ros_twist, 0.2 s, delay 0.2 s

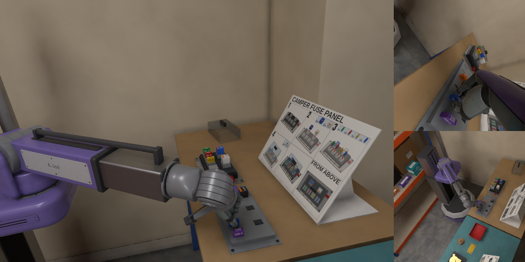R 624 -284 36, 39 -3 -92, 8 100 0, 4, tips 15 38 122, 24 58 122, 6 57 123, -8 30 74, -17 31 64. Base. Camera 440 -820 530, 18 92 -36, 97 -23 -9

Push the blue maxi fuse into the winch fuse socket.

twist: {linear: {x: 0.005, y: 0.029, z: 0.061}, angular: {x: 0.00, y: 0.00, z: 0.00}}
gripper: {position: 0.000}
thumb: {thumb_x: 0.000, thumb_y: 0.000, thumb_z: 0.000}
index: {index_x: 0.000, index_y: 0.000, index_z: 0.000}
middle: {middle_x: 0.000, middle_y: 0.000, middle_z: 0.000}
ring: {ring_x: 0.000, ring_y: -0.003, ring_z: -0.011}
little: {little_x: -0.004, little_y: 0.001, little_z: -0.007}
cmd_vel: {linear: {x: 0.000, y: 0.000}, angular: {z: 0.00}}
